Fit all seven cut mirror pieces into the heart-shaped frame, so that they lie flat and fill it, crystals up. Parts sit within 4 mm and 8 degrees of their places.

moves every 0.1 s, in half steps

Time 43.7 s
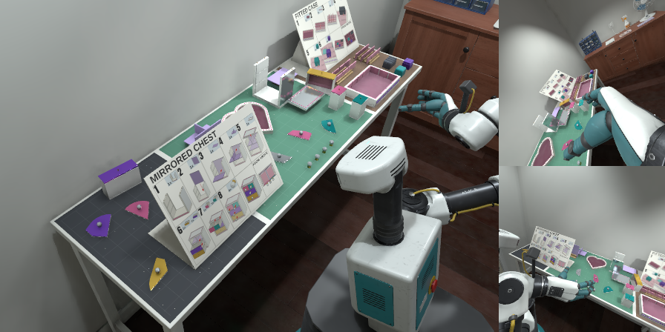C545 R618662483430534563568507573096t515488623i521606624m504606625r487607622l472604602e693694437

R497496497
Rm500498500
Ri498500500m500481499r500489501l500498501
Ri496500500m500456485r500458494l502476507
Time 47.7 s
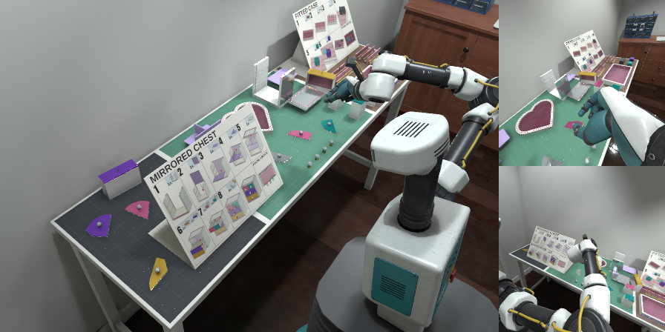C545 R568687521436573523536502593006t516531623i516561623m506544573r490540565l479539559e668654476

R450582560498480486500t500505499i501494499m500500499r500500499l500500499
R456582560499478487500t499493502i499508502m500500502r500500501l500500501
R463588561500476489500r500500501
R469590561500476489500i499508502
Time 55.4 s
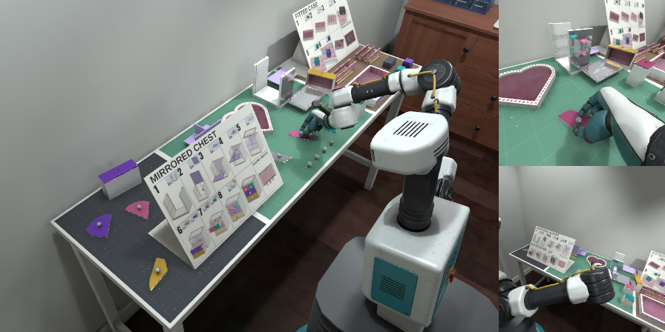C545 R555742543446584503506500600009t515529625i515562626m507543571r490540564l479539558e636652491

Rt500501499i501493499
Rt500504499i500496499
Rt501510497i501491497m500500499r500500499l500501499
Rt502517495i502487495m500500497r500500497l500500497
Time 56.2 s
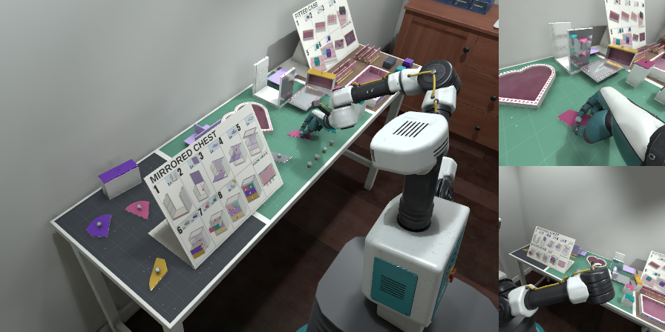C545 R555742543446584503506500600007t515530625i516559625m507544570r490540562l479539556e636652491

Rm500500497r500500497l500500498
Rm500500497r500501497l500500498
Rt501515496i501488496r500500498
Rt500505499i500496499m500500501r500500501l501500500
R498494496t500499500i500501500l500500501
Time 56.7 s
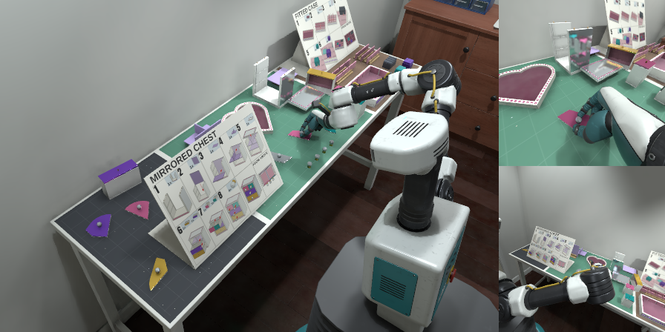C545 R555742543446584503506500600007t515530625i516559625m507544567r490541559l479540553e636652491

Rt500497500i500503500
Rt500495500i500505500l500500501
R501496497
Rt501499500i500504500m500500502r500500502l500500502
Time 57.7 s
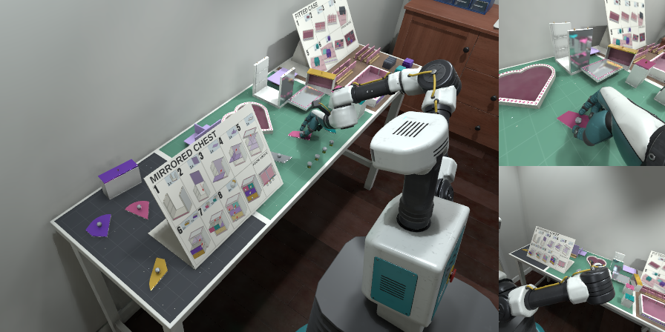C545 R555742543446584503506500600013t515527624i515566625m506544572r490540565l478540558e636652491

Rm500500502
Rt500505500i500495500m500500502
hold
Ri501495500
Rt500504500i501494500
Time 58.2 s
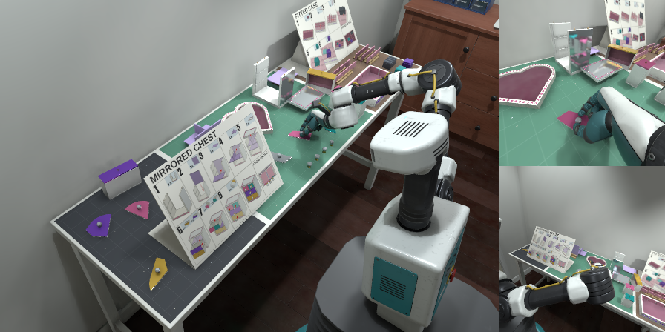C545 R555742543446584503506500600006t515532624i515562626m506544574r490540566l479540559e636652491

Rt500504500
Rt500504500i500495500
Rt500503499i500496499
Rt501509497i502490496m500500498r500501498l500500498
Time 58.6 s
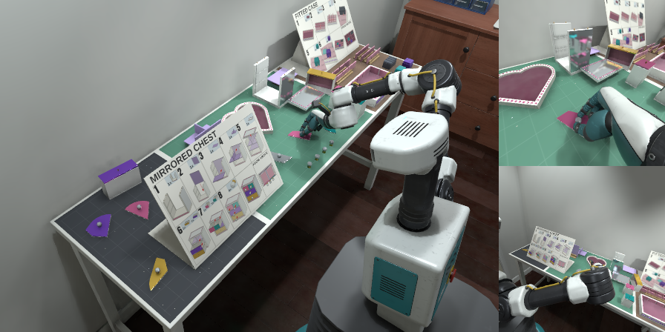C545 R555742543446584503506500600003t515533625i516559626m506544574r490540566l479540559e636652491

Rt502514495i503485494m500500497r500500497
Rt502515495i503485494l500500497
Rt501516494i502485494m500500497r500500497
Rt501515495m500500497r500500497l501501498
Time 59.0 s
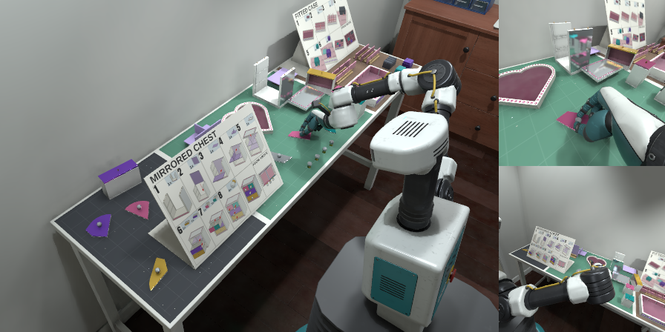C545 R555742543446584503506500600001t515535624i517557625m507544571r490540563l479540557e636652491

Rm500500497r500500497l501501498
Rt502515495m500500497r500500497l500501498
hold
R500494496m500500497r500501497l500500498
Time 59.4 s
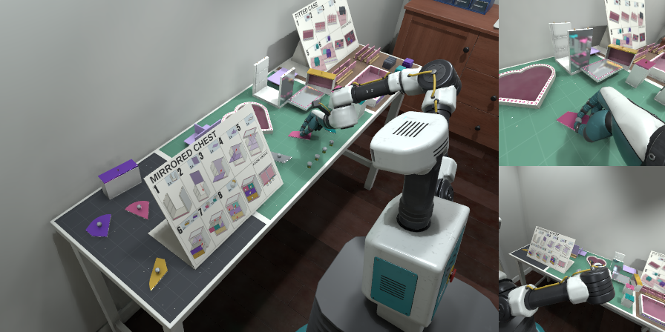C545 R555742543446584503506500600002t515535624i516557625m507544567r490540560l479541554e636652491

R501484493501504502500
R502472488501506502500m500500497l500501498
R503458481500508500500m500500497r499501498l500501498
R502450475500510500500
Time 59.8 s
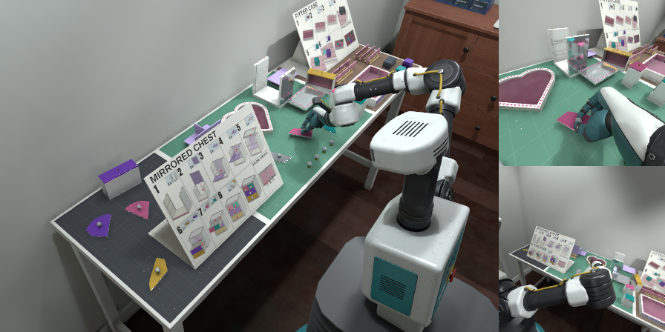C545 R556736541446584506510500599002t515535624i516557625m507545564r490541557l478542552e639651490

R502450475500508500500
R501458482500506500500m500501499r500502499
R500474489
hold
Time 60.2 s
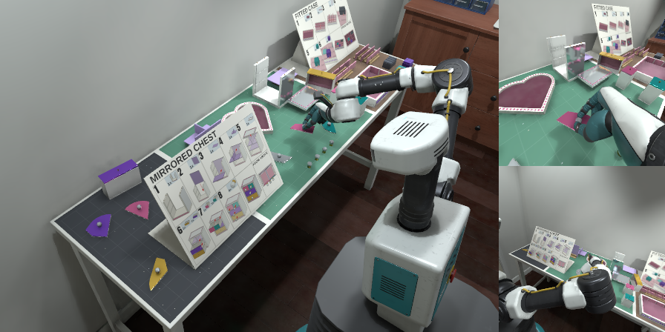C545 R556729538446584508514500599002t515535624i516557625m507545562r490543556l478542551e642648488

hold
hold
B500498502
B499493508
B499485516
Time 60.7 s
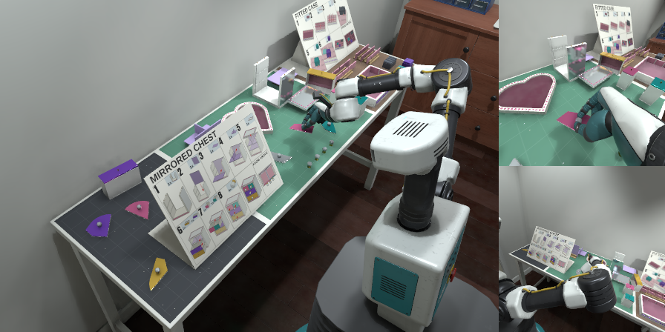C545 R555729538446584507513500599002t515535624i516557625m507545562r490543556l478542551e642649489

B499476525
B498468533
B498463539
B498458545
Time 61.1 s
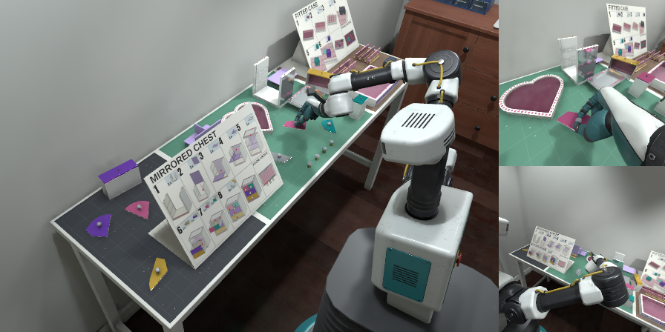C545 R549730543445584503505500600002t515535624i516557625m507545562r490543556l478542551e640649503

B498454549
B498452551
B498450553
B498451552
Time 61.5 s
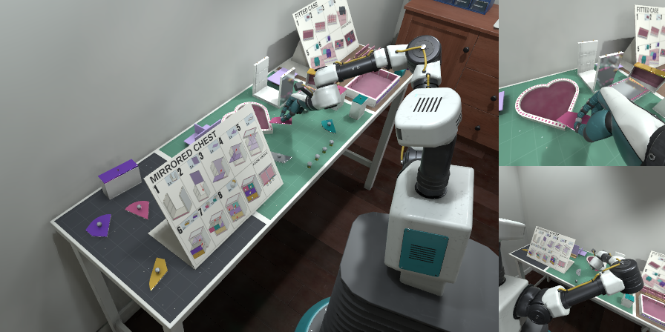C545 R535729550446584493488500599002t515535624i516557625m507545562r490543556l478542551e631649523

B498453549
B498456546
B498461542
B498467536
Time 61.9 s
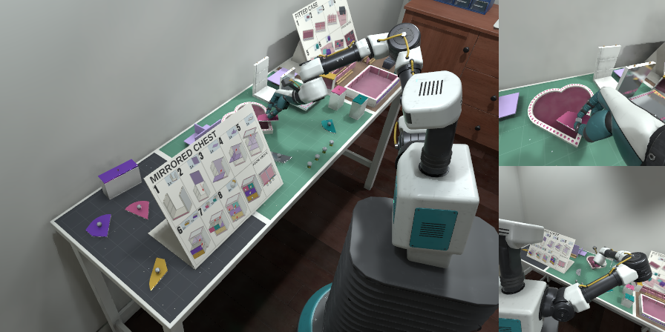C545 R522730554447584486474500596002t515535624i516557625m507545562r490543556l478542551e621648541

B498474528
B499481520
B499489511
hold
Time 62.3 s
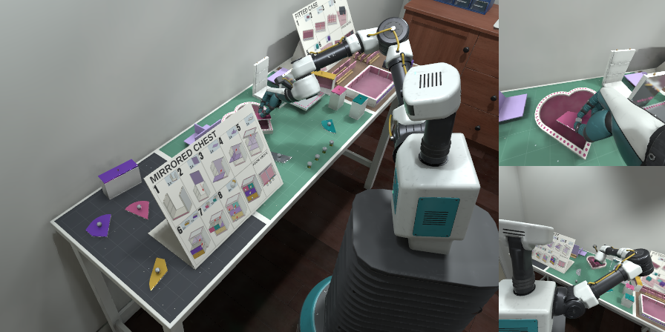C545 R516730555448584482467500595002t515535624i516557625m507545562r490543556l478542551e616648548

hold
hold
hold
Rt503515495
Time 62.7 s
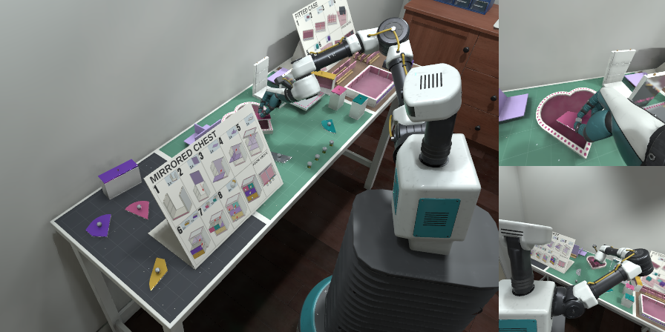C545 R516729554448584482467500595002t515535624i516557625m507545562r490543556l478542551e617648549

hold
hold
hold
R499484492
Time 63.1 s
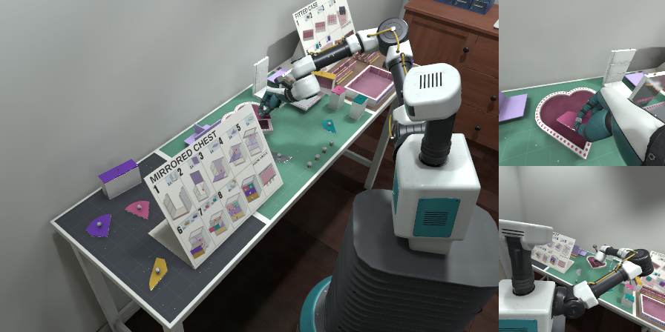C545 R516729555448584482468500595002t515535624i516557625m507545562r490543556l478542551e617649549

R495472489500498500500
R493470483500500500500
R495480483500506500500
R496512484
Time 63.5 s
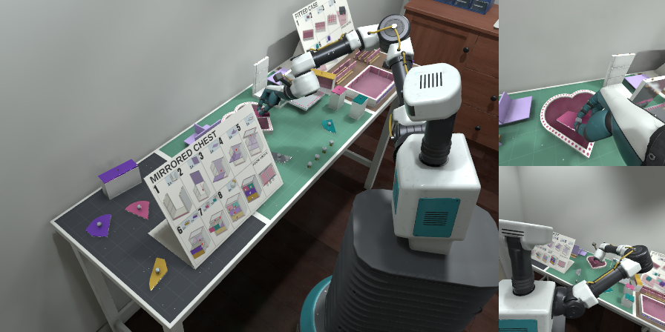C545 R515725553448584482468500595002t515534624i516557625m507545562r490543556l478542551e615643545

R498536490
R500542496500502500500
R504530498
R503512497
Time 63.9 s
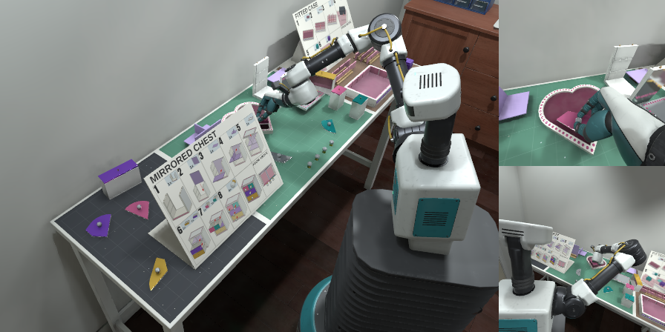C545 R515733552448584484470500596002t515534624i516557625m507545562r490543556l478542551e607642542

hold
R501496497
hold
hold
hold
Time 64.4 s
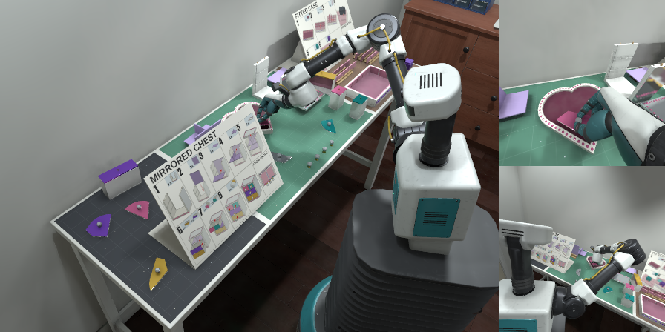C545 R515733552448584484470500596002t515534624i516557625m507545562r490543556l478542551e606642542

R503508497
R505520496500498500500
R503522497
R502514499
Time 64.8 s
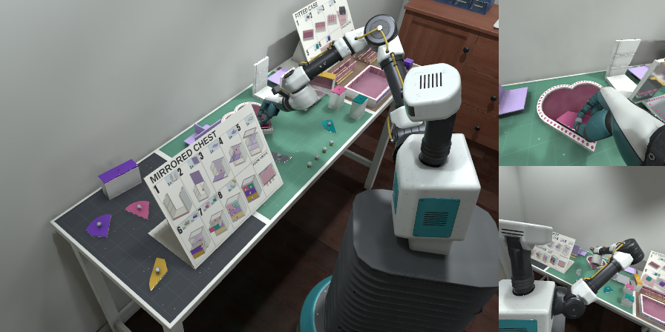C545 R515737551448584483470500595002t515534624i516557625m507545562r490543556l478542551e604643542

R502508499
R503506497
R504502494
hold
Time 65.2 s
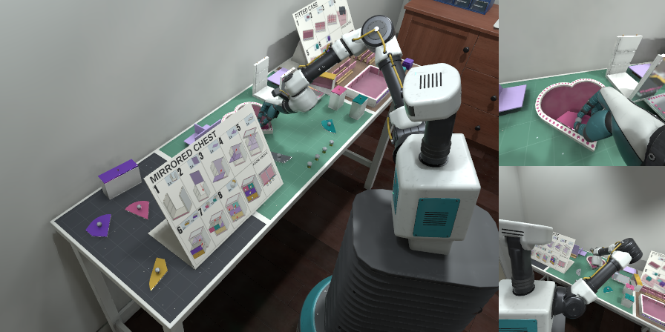C545 R515739551448584483470500595002t515535624i516557625m507545562r490543556l478542551e603643541

hold
R503496497
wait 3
Rt501508498i501493498
Rt501500500i500499500
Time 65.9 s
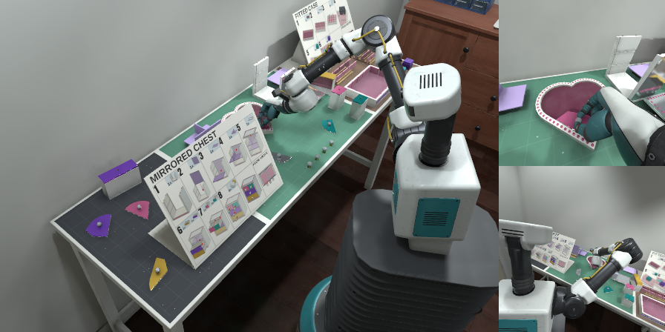C545 R515739551448584483470500595002t515534624i516557625m507545562r490543556l478542551e603643541

R501494497t500498500i500502500
R501490497t500496500i499504500
R501480497502500499500t500493500i499508500m500500502r500499502l500499501
R499468498501498497500t500494500i499508500m500497504r500496503l501497503
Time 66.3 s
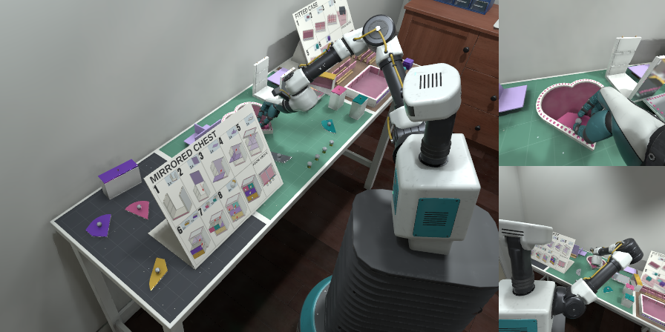C545 R515737551448584484470500595009t515530624i515562626m507545563r490543556l478542551e604642542

R494452502502496495500t500497500i500505500m500498508r500499505l500498505
R491438508502494495500m500499504r500499504l500499503
R485426517504494494500m500500503r500502505l500500502
R480418524503492492500m499500502r500499505l501500502
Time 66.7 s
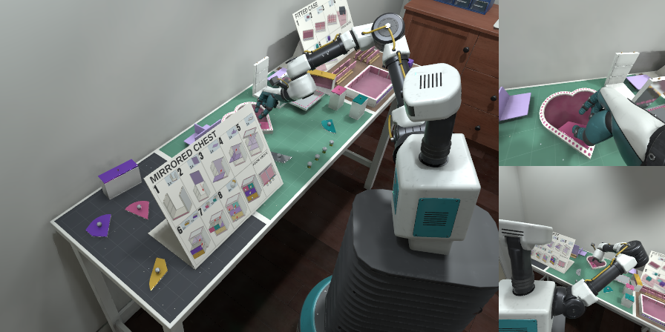C545 R514726553452586484467500594013t515527624i515567626m507543569r490541561l478539555e611642543

R474418531504492490500
R469422535503490488500m500500502r500499503
R469428539505488487500m500500502l500500502
R470434541507486486500m500500502
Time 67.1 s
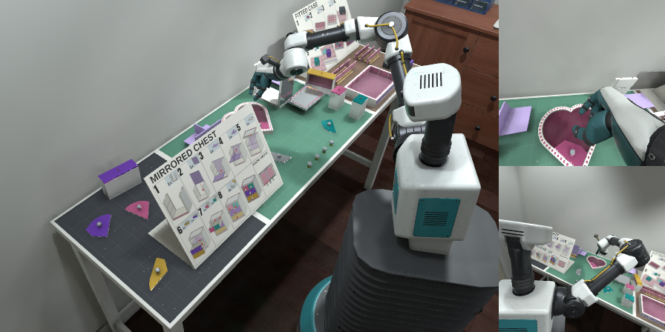C545 R508711561461591483461500592013t515527624i515567626m506543571r490540566l479539557e611640542

R473440540510482483500m500500502l500500502
R478448535511478480500m500500502
R488460527513476479500m500501502
R498476516515476479500
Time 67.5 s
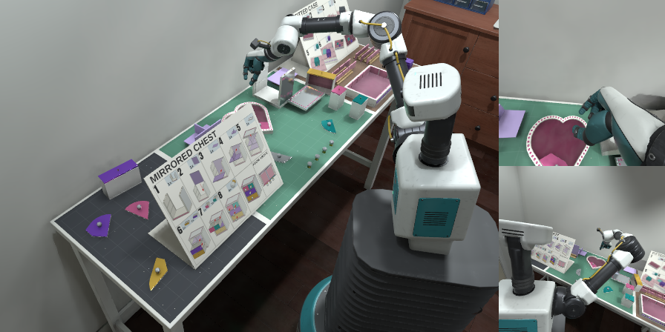C545 R504702568474595485450500587013t515527624i515567626m506543573r490540566l479539559e605639539

R507490506512478482500
R513500499510482487500
R510502498506490493500
hold
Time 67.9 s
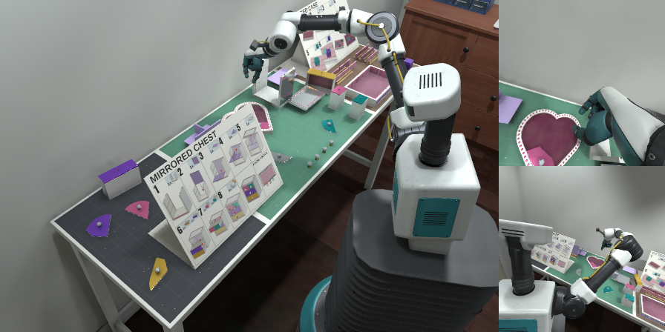C545 R505701570487599490438500579014t515527624i515567626m506544574r490540566l479539559e604638539

hold
hold
B501501503
R503496497 B504503510
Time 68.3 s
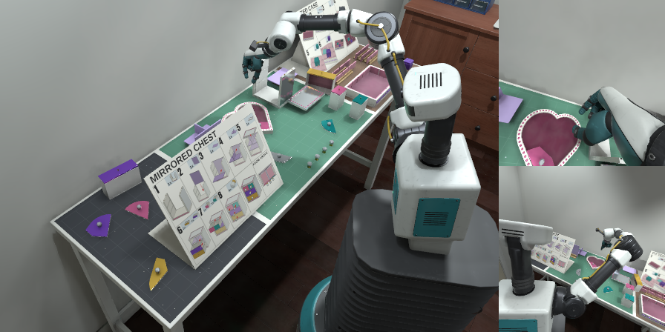C545 R505701570488599490438500578014t515527624i515567626m506544574r490540566l479539559e603638538

B509507521
B514511532
B519515543
B522519552
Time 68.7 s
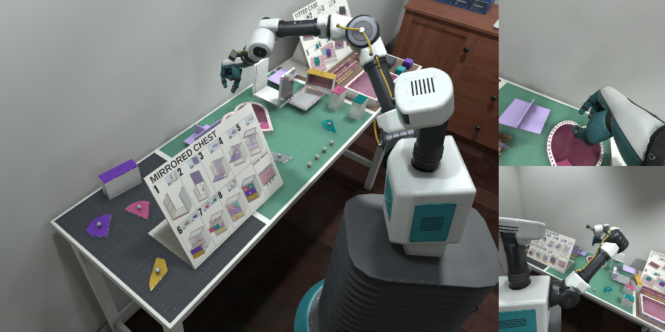C545 R482701550489599489429500571014t515527624i515567626m506544574r490540566l479539559e587638531

B525522561
B528524567
B530526572
B531527575
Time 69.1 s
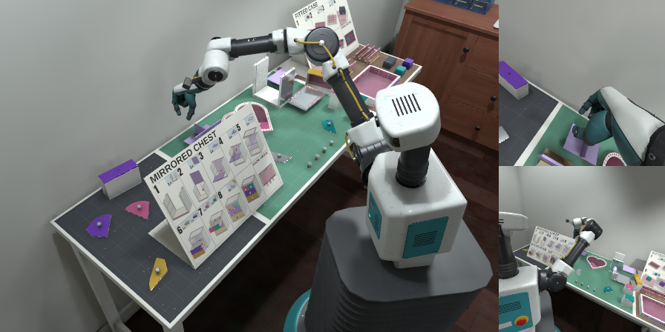C545 R451702513491599487418500557014t515527624i515567626m506544574r490540566l479539559e555638511

B532528578
B532528577
B531527575
B530526573
